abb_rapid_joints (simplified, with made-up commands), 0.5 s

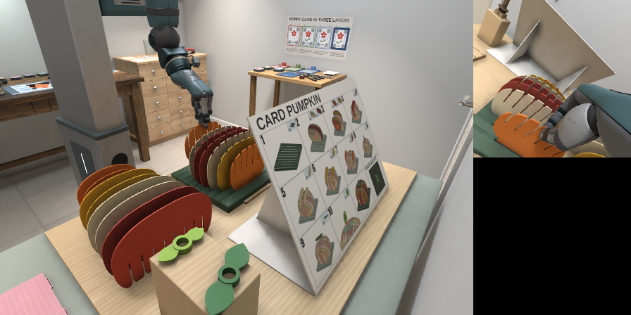R joints 102 63 121 -47 0, -25 -457 993, -2 -10 -99, -21 -97 10, 0, tips 15 40 124, 17 53 126, 6 44 68. Torso joints 941. Base. Camera -514 -913 1246, 72 51 -47, 58 -81 1
MoveAbsJ [102.3,63.1,121.2,-47.2,-0.2], v10, fine, tool0;
g_MoveTo 0.0;
Set_thumb [15.2,39.6,124.0];
Set_index [16.8,52.8,125.5];
Set_middle [6.3,43.8,67.8];
Set_torso [940.8];
Set_base [0.0,0.0,0.0];

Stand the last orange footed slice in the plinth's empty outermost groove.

MoveAbsJ [102.0,64.4,120.4,-47.7,0.3], v20, fine, tool0;
Set_thumb [15.9,44.2,122.7];
Set_index [17.5,48.3,124.0];
Set_middle [6.3,43.8,68.5];
